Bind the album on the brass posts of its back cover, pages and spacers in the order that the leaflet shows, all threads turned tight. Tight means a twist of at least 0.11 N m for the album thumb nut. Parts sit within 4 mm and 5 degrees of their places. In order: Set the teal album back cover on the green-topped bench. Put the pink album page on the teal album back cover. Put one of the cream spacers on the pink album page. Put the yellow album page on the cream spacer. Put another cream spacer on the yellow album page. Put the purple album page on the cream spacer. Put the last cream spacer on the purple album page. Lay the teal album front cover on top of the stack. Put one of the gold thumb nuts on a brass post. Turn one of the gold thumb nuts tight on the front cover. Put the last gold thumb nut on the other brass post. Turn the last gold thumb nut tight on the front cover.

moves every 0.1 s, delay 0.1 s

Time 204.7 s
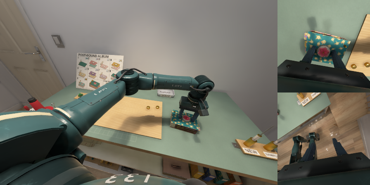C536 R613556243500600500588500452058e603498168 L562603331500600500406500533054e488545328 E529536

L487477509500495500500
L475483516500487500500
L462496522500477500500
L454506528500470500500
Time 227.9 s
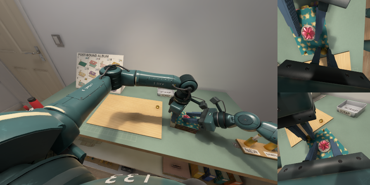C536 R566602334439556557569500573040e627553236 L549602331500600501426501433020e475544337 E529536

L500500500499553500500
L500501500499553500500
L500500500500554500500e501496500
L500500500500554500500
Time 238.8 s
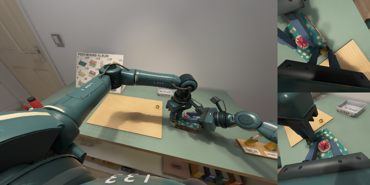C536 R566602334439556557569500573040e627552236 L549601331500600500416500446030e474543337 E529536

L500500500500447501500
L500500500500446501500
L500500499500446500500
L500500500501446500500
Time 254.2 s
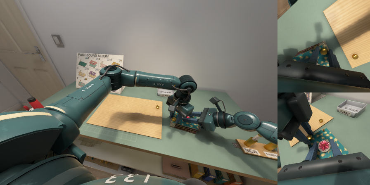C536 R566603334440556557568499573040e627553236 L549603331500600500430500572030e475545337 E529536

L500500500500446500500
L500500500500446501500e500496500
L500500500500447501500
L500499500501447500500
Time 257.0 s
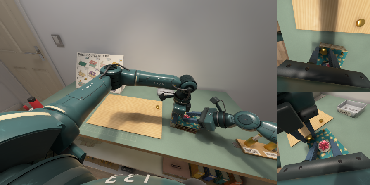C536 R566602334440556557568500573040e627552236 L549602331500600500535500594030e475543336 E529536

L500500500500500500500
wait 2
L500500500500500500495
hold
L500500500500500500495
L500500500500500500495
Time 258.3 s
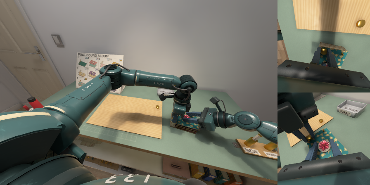C536 R566602334440556557568500573040e627552236 L549602331500600500535500594021e475543336 E529536

L500500500500541500500
L500500500500552500500
L500500500500554500500
L500500500500554500500
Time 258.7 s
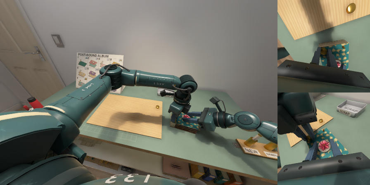C536 R566602334440556557568499573040e627552236 L549602331500600500581500558021e475544336 E529536

L500500500499554500500
L500500500499554500500
L500500500500554500500
L500500499500554499500
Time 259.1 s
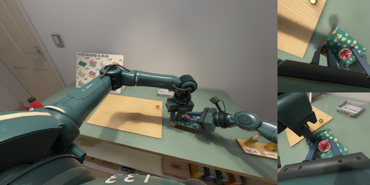C536 R566602334440556557568499573040e627552236 L549602331500600500599500485021e475544336 E529536

L500500499500554500500
L500500500500554500500
L500500500499554500500
L500500500499554500500
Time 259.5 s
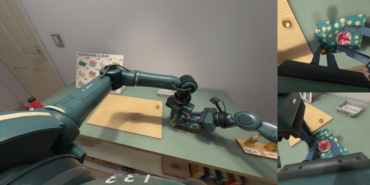C536 R566602334440556557568499573040e627552236 L549602331500600501567501426021e475544336 E529536

L500500500500554500500
L500500500500554499500
L500500500499555499500
L501500499499555500500
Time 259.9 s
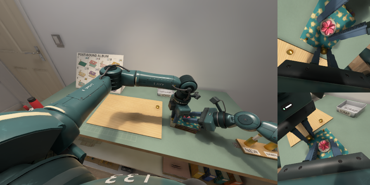C536 R567602334440556557569499573040e627552236 L549602331500600500487500401021e474544337 E529536

L501500499500554500500
L500500499500554500500
L499500500500555500500
L499500500500555500500
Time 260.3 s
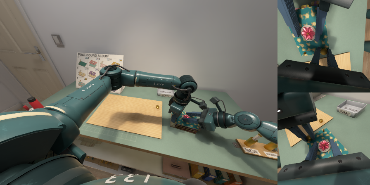C536 R566602334440556557569499573040e627552236 L549602331500600500421500439022e475544336 E529536

L500500500499554500500
L500500499499554500500
L500500500500554500500e500497500
L500500500500554500500
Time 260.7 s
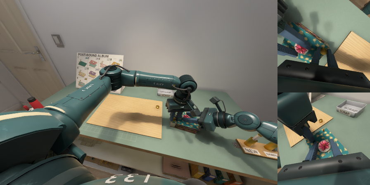C536 R566602334440556557569499573040e627551236 L549602331500600500401500512022e475544337 E529536

L500500500500555500500
L500500500500555500500
L500500500500554500500
L501500500500554500500
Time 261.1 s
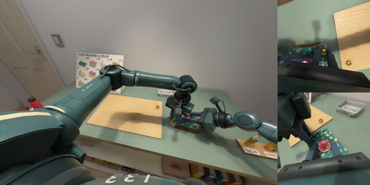C536 R567602334440556557569499573040e627552236 L549603331500600500438500578022e475544337 E529536

L501500500500551500500
L500500500499533500500
L500500500499513500500
L500500500500503500500
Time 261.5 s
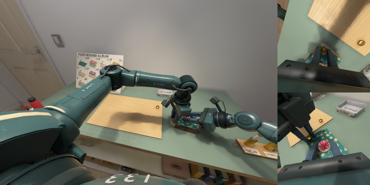C536 R567602334440556557569499573040e627552236 L549603331500600500490500600021e475544336 E529536

hold
L500500499500501500513
hold
L500500500
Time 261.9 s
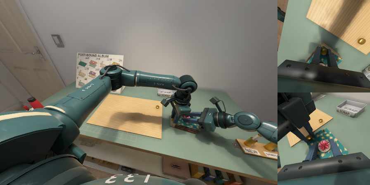C536 R567602334440556557569499573040e627552236 L549603331500600500491500600029e475544336 E529536

hold
L500499501
L500492500
L499484501500499500500
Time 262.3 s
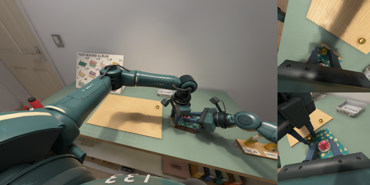C536 R567602334440556557568499573040e627552236 L549601331500600500492500600034e475544336 E529536

L496479507500495500500
L493480515500490500500
L490490521500479500500
L489500524500469500500
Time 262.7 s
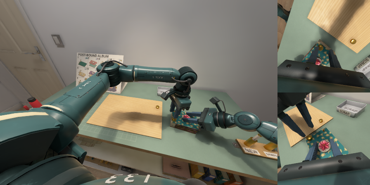C536 R567602334440556557568499573040e627552236 L547594336500600500476500597034e472540337 E529536

L488507525500463500500
L488507525501463500500
L487507525501463500500
L488507525500463500500
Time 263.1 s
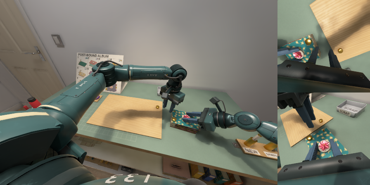C536 R567602334440556557568499573040e627552236 L542597347500600500430500571034e467541338 E529536

L488507525500462500500e491500501
L488507525500463500500
L488506524500465500500
L489506522500468501500
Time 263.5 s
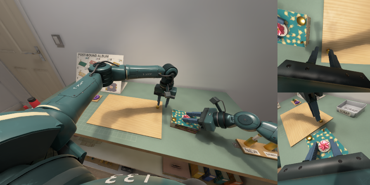C536 R567603334440556557568499573040e627552236 L536600357500600500403500525034e464542339 E529536

L491505518501473501500
L494504513501481500500
L497502507500489500500
L499500503
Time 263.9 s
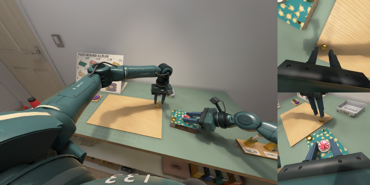C536 R567603334440556557568499573040e627552236 L533601363500600500400500495034e463543339 E529536

hold
L500500500
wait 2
L499506500500500500504
L499513500
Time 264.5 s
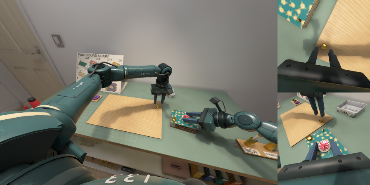C536 R567603334440556557568499573040e627552236 L533601363500600500400500495034e463543339 E529536

L499519500
L500520499
L500518499
L500513500
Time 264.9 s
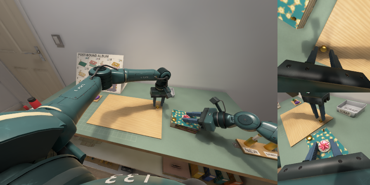C536 R567603334440556557568499573040e627552236 L533609363500600500400500495038e463547338 E529536

L500508500
L500504500
hold
hold
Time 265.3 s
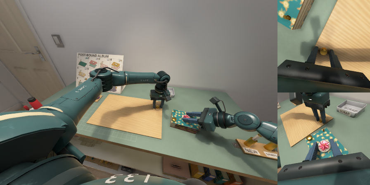C536 R567603334440556557568499573040e627552236 L533612363500600500400500495037e463548338 E529536

L500502500500500500462
hold
hold
hold
hold
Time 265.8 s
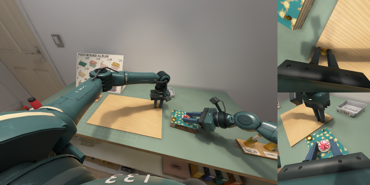C536 R566603334440556557568499573040e627552236 L533612363500600500400500495021e463548338 E529536

hold
L499498500
L499490500
L501480499500497500500
L504473497500493500500
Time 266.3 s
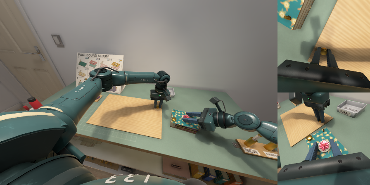C536 R566602334440556557568499573040e627552236 L533610363500600500400500495021e463547338 E529536

L505476495500484500500
L507483495500473500500
L507490495500465500500
L507493494500462500500
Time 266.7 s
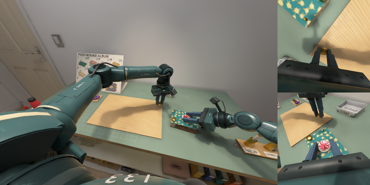C536 R566602334440556557568499573040e627552236 L535601361500600500406500466021e464543338 E529536

L508495493500462500500
L508497493500462500500
L508498493500462500500
L508499493501462500500e508495499
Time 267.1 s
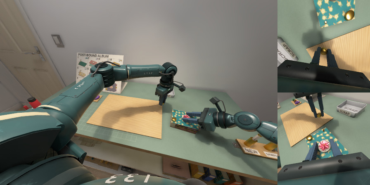C536 R567602334440556557568499573040e627552236 L538599358500600500433500426021e466542338 E529536

L509499492500462500500
L509499492500462500500
L509500493500462500500
L509500493500462501500
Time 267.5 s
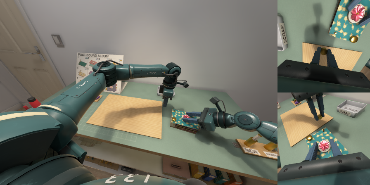C536 R566602334440556557568499573040e627552236 L542598355500600500481500402021e469541338 E529536

L509500493500462500500
L508500493500462500500
L508500492500462500500
L509500492500461500500
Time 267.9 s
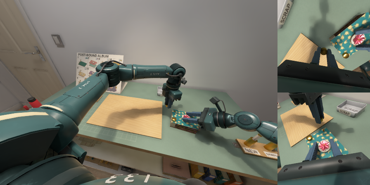C536 R566602334440556557568499573040e627552236 L546598352500600500542500409021e473541337 E529536

L509500493501462500500
L509500493500462500500
L509500493500462500500
L509500493500462500500
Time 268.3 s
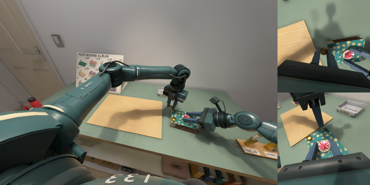C536 R566602334440556557568499573040e627552236 L550598349500600500584500445021e476541336 E529536

L509500492500462501500
L508500492500462501500
L508500493500462500500
L509500493500462500500
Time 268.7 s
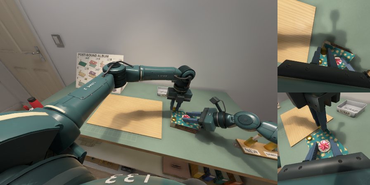C536 R566602334440556557568499573040e627552236 L554598346500600500600500497021e480541335 E529536

L509500493500462500500
L508500493500463500500
L507500494500467500500
L506500495500474500500
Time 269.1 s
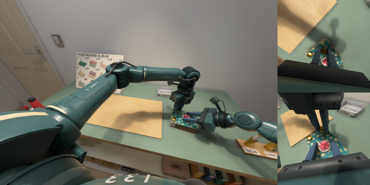C536 R566602334440556557568499573040e627552236 L557598343500600500587500549021e483541334 E529536

L504500496500482500500
L503499498500490500500
L501499499500496500500
hold
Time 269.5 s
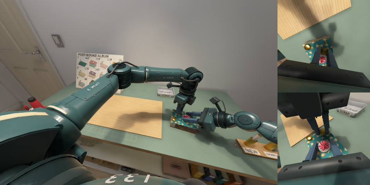C536 R566602334440556557568499573040e627552236 L559598342500600500574500568021e484540333 E529536

hold
L500500500500500500500
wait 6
L498501503
L495501506
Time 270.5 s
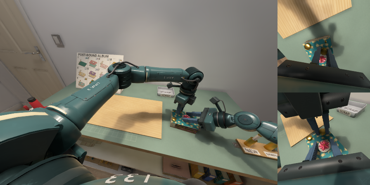C536 R566602334440556557568499573040e627552236 L559598341500600500573500568021e484540333 E529536

L493502508
L492502508
L493503508
L494503507
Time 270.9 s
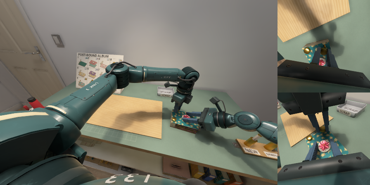C536 R566602334440556557568499573040e627552236 L555599345500600500573500568021e481541334 E529536

L497504504
L499504501
L500504500
L500503500
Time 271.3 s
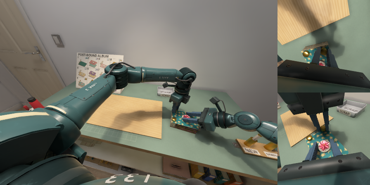C536 R566602334440556557568499573040e627552236 L555601346500600500573500568021e481542335 E529536

L500503500
L500503500
L500503500
L500503500
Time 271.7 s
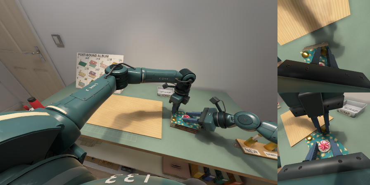C536 R566602334440556557568499573040e627552236 L555602346500600500573500568021e481542335 E529536

hold
hold
L499503500500521500500
L499503500500543500500
L499503500500554500500
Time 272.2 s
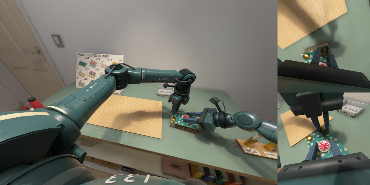C536 R566602334440556557568499573040e627552236 L555602346500600500590500544021e481542335 E529536

L499502500500555500500e501499501
L499502500500556500500
L499502500500556500500
L499502500500555500500
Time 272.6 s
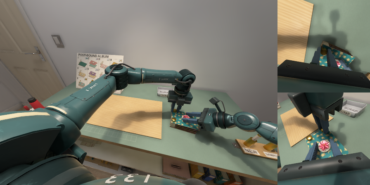C536 R566603334440556557568499573040e627552236 L555602346500600500594500466021e481543335 E529536

L500502501500554500500
L500502501500555500500
L500502501500555500500
L500502501500555500500
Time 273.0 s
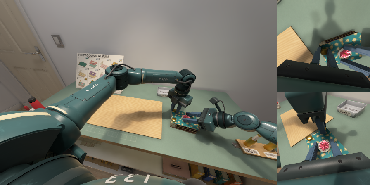C536 R567603334440556557568499573040e627552237 L555602346500600500543500410021e481543335 E529536

L500502501500555500500
L500502501500555500500
L500502501500555500500
L500502501499555500500
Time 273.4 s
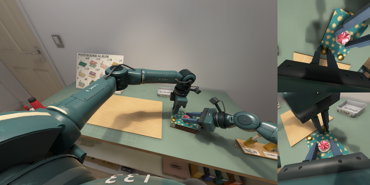C536 R566603334440556557568499573040e627552237 L555602346500600500466500406021e481543335 E529536

L500502501499556500500
L501502500500555500500
L501502500500555500500
L501502500500555500500
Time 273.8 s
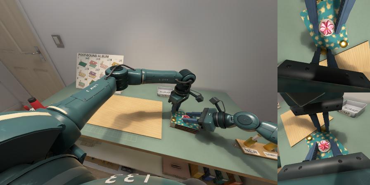C536 R567603334440556557568499573040e627552236 L555603346500600500409500458021e481544335 E529536

L501502500499555500500
L501501500499555500500
L501501500500556500500
L501501500500556500500
